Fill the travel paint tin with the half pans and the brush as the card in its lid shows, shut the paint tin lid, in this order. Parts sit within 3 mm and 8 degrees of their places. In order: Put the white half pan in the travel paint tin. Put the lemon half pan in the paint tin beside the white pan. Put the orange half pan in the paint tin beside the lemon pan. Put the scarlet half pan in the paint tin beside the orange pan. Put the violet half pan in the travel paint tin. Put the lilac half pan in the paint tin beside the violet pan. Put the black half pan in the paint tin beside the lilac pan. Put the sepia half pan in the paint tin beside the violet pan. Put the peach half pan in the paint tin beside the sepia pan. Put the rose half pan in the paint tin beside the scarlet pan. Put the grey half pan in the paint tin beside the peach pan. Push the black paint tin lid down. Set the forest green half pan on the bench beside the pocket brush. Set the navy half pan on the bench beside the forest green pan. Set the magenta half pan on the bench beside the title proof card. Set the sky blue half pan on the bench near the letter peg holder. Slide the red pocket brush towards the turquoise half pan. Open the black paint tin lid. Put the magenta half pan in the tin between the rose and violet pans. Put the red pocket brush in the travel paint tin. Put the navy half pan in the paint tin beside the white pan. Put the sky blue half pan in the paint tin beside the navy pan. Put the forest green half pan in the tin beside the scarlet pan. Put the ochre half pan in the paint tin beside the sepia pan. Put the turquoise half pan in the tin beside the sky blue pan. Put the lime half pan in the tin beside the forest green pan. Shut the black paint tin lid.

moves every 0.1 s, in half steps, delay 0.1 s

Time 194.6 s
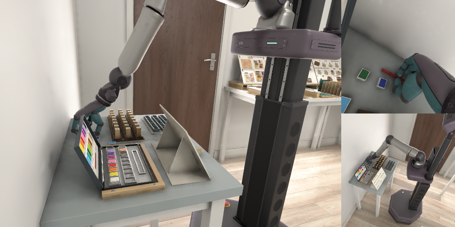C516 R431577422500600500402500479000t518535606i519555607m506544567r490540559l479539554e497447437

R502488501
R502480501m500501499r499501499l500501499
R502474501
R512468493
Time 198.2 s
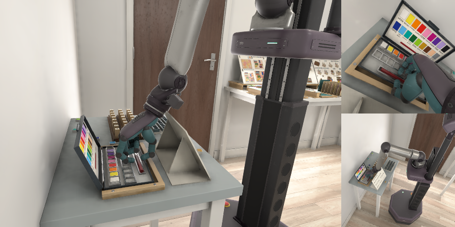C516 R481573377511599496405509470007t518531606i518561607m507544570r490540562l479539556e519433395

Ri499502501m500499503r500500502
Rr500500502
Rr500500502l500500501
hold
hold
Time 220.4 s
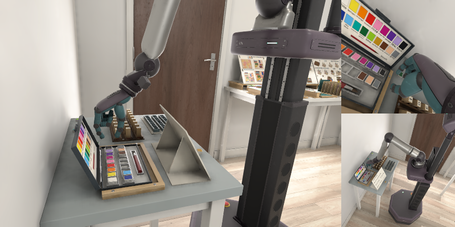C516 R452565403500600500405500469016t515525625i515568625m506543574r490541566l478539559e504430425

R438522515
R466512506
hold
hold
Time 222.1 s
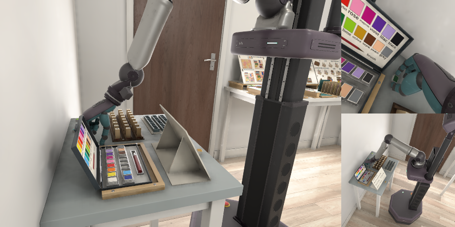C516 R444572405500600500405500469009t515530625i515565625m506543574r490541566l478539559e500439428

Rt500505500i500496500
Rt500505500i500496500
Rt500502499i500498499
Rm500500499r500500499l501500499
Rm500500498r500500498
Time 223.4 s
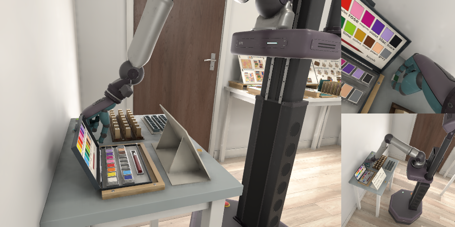C516 R445569404500600500405500469006t515532624i515564625m506543572r490541564l479539557e501434428

R604458450489502504500
R603470423489500504500
R598480403488500503500
R587494387488498501500
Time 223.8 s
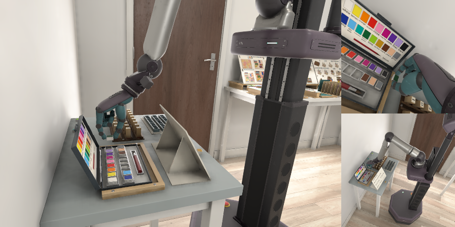C516 R461563396498600494405496469006t515532624i515564625m506543572r490541564l479539557e506427420

R576506379488500501500
R557522385490498502500
R541534400492500503500
R523528433
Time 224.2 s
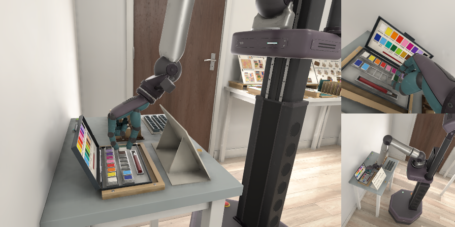C516 R472564377497599488405493469006t515532624i515564625m506543572r490541564l479539557e511430408

R513518464
hold
hold
hold
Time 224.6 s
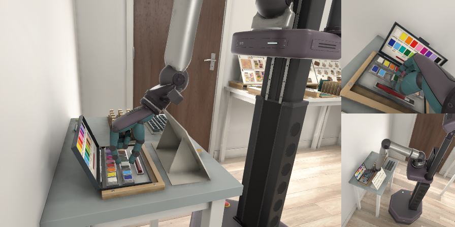C516 R474567370496599487405492469006t515532624i515564625m506543572r490541564l479539557e513433404

hold
R499504502498502499500
R499508502
R500508504503504499500
R502506505508502497500m500500499
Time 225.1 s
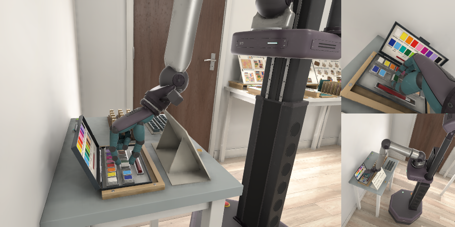C516 R474568370496599486405492470006t515532624i515564625m506543572r490541564l479539557e513434404

R503504504518502495500t500501500i500499500m500500499
R500502500523500493500t500499500i500501500m500500501
R500498496520500494500t500497500i500503500m500500501
R500496496515500496500
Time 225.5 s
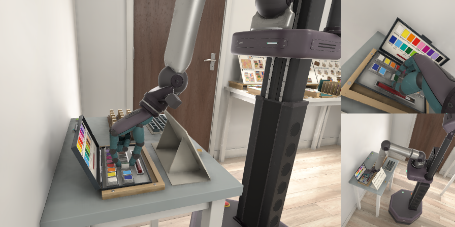C516 R474569371499600495404498470007t515532624i515565626m506543572r490541564l479539557e519433396

R501496498
R502496501
R501496503
R503494504i499502500
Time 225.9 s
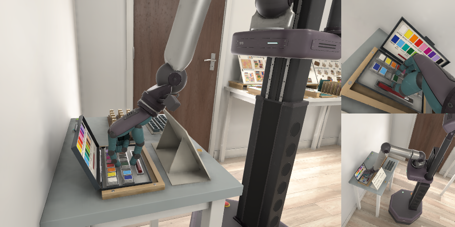C516 R474569370500600500404500470010t515529624i515566625m506543572r490541564l479539557e522432393

R503494504
Rt500499500i500501500
Ri500499500r500500501l500500501
Rt500498500m500500501
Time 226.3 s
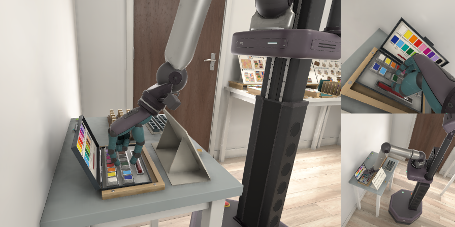C516 R474568370500600500404500470011t515529624i515567625m506543572r490541564l479539557e522432393

Rt500499500r500500502l500500502
hold
R501496503m500500501
R501488503
R503474504500502500500t500497500i500502500
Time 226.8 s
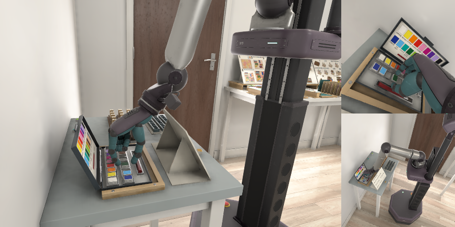C516 R474568370500600500404500471012t515528624i515567625m507543574r490541566l479539559e522431393

R515446511500514500500
R531418519500526500500
R548396530500542500500
R560388537500552500500e638410444
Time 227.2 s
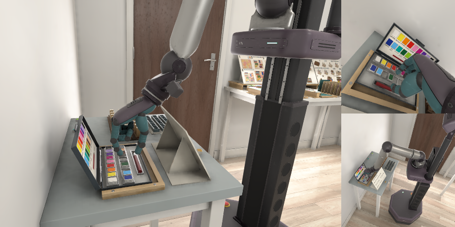C516 R478557373500600500402500481016t515525624i515568625m507543574r490541566l479539559e530422390

R561398540500552500500e650428441
R554414535500546500500e648452445
R547428531500540500500e625464460
R548436530500540500500e583454493
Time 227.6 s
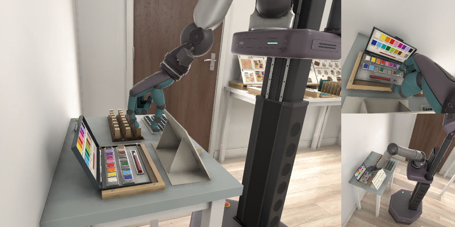C516 R486543378500600500400500507016t515525624i515568625m507543574r490541566l479539559e552412382

R562438538500550500500
R579446549500560500500
R594468558501568498500
R599496561501570498500
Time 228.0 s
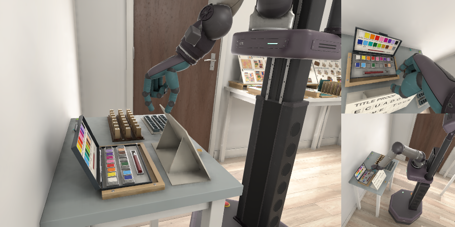C516 R497534384499600499407500536016t515525624i515568625m507543574r490541566l479539559e557402387

R596532559501570498500e503510490
R590562557501570498500
R581590552503568499500
R573608551503566499500
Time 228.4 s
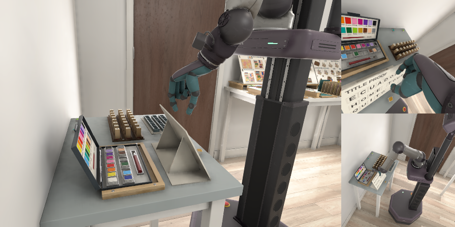C516 R511541392500600500426500568016t515525624i515568625m507543574r490541566l479539559e557405384

R566618547500564500500e467604449
R559620544500560500500e463606456
R550610539500552500500e466606464
R542594533500542500500
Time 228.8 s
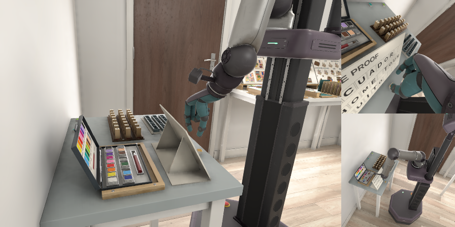C516 R521560399500600500453500588016t515525624i515568625m507543574r490541566l479539559e552422376

R526562524500528500500
hold
hold
hold
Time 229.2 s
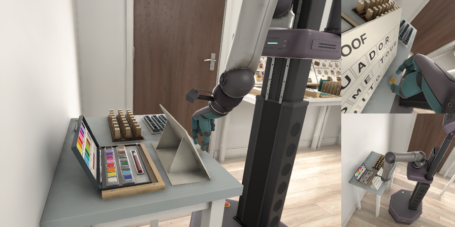C516 R524568402500600500464499593016t515525624i515568625m507543574r490541566l479539559e549429374

hold
R502498501498510499500e476496513
R502496501498522499500e452494526
R502496501498534499500e434494537
R504496502500540500500e423496545
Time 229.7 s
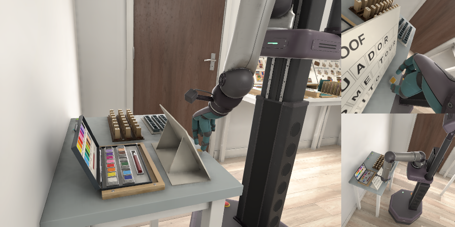C516 R524568401500600500470500595016t515525624i515568625m507543574r490541566l479539559e544429377

R504498500500540500500e425502546
R504502500500538500500e430508544
R502512501500526500500
R501520503
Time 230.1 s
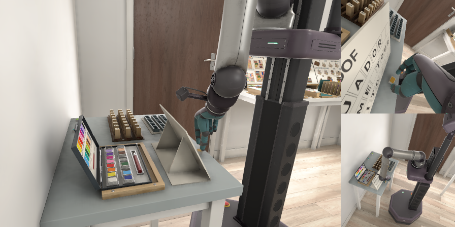C516 R525568401500600500491500600016t515525624i515568625m507543574r490541566l479539559e533429384

R501524503
R501520503
R501514503
hold
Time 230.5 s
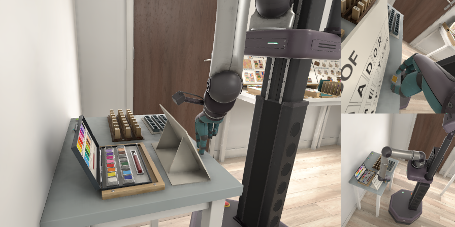C516 R525571401500600500495500600016t515525624i515568625m507543574r490541566l479539559e532433384

hold
Rt500505500i500495500
hold
R499500502t500505500i500495500
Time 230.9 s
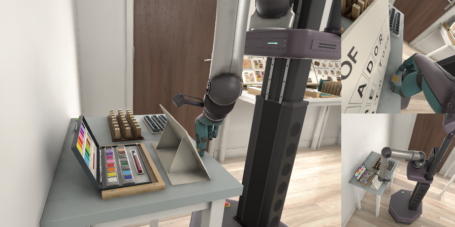C516 R525572401500600500495500600013t515527624i515566626m507543574r490541566l479539559e532433384

Rt500504500i500495500
Rt500504500i500495500
R501500503t500504500i500494500
Rt501501499i501497499
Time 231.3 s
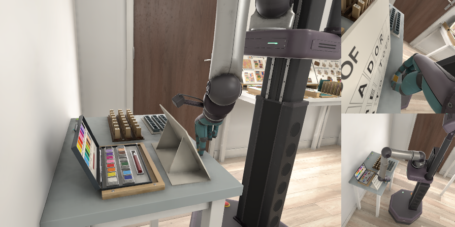C516 R525572401500600500495500600007t515531625i515562626m507543574r490541566l479539559e532433384

Rm500500499r500500499l500500499
Ri500499499m500500498r500500498l500500498
hold
hold
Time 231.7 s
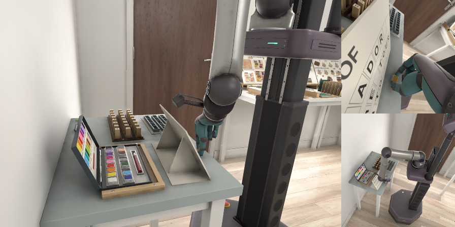C516 R525572401500600500495500600008t515530624i516561625m507543573r490541565l479539559e532433384

R501488503
R497472501500498500500
R487444496500486500500
R472416489501470503500
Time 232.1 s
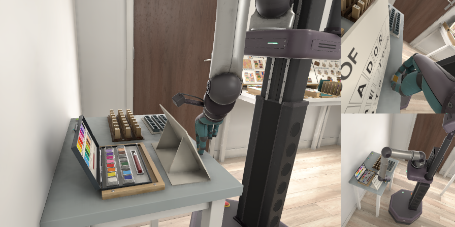C516 R525570401500600500494500600008t515530624i515561626m507543572r490541564l479539558e532430384

R455392483501452503500
R442378477502438505500e552392521
R432374474502430505500e559390526
R427376472501424507500
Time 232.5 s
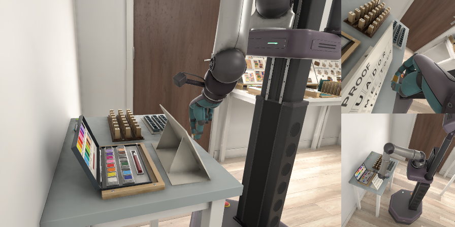C516 R519556399499600500474499596008t515530624i515561626m507543572r490541564l479539558e536418387

R422388469501420507500
R415406468498418508500
R409436468498416508500
R407466467497416507500
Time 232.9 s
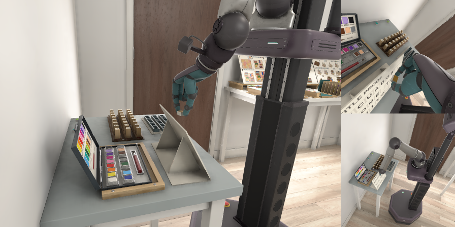C516 R505537393495600499432497573008t515530624i515561626m507543572r490541564l479539558e546401393

R414502468497420507500
R421530471497426505500e506542461
R430554475497432505500e474560466
R434570480498436504500e420568500
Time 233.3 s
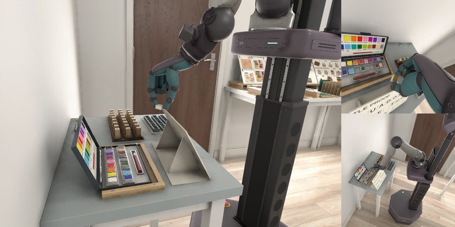C516 R490536387493600495408495538008t515530624i515561626m507543572r490541564l479539558e546404390

R437584479496436503500e375572540
R433598477494434504500e349586565
R431610474492430503500t499502500i500498499m500500499e347604580
R432612474492432503500
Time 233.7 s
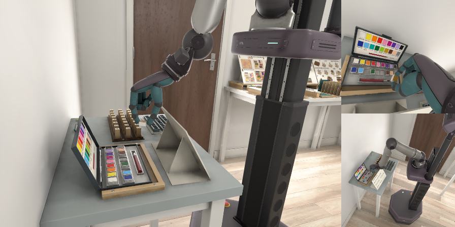C516 R480550384493599492400494503008t515530624i515561626m507543572r490541564l479539558e526416397

R440608478492438503500
R458582486492454503500
R476550495
hold
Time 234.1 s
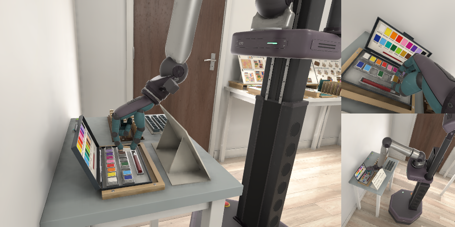C516 R471564380496599488404493474008t514530624i515561625m507543571r490541564l479539558e513429406

R498508499
hold
hold
hold
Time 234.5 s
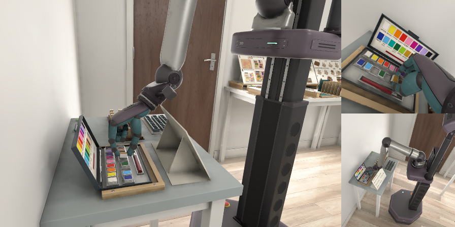C516 R470567380496599486405491469008t514530624i515561625m507543571r490541564l479539558e510432409

hold
R499504502501504498500
R499508502502508496500
R500508504504508495500
R502506505506506496500t501502500i500499500
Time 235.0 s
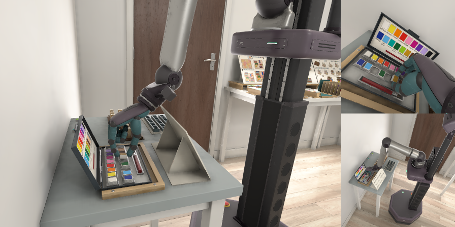C516 R470568380496599487405492471008t514530624i515561625m507543571r490541564l479539558e510433408

R500502504516502494500t500501500
R500502500523500493500t500499500i500501500
R500500496522500495500t500497500i500502500
R502498496515500496500
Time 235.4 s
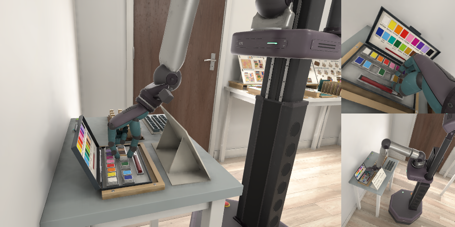C516 R470569380499600495404498472009t514529624i515562625m507543571r490541564l479539558e516432400

Ri500502500
R502496501
R504494502
R504492502
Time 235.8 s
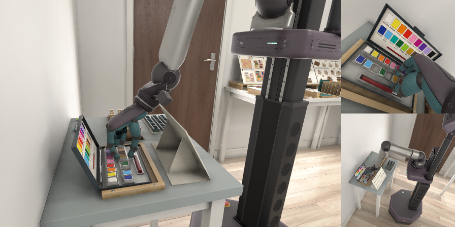C516 R470568380501600500404501472011t514527624i516564625m507543571r490541564l479539558e518432397

Ri499501500m500500501r500500501l500500501
Ri499502500m500500502
Rr500500502l500500502
Ri500501500m500500502
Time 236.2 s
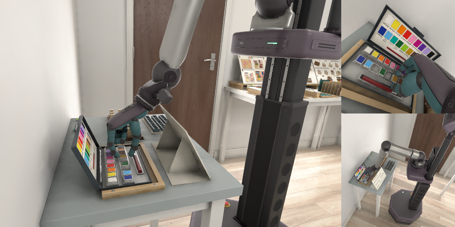C516 R470568380501600500404501472013t514527624i515566625m507543573r490541566l478539559e518431397

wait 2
R501488503t501501500
R499476506t501499500i500502500
R483466527494506499500
R462460551486512498500t500499500
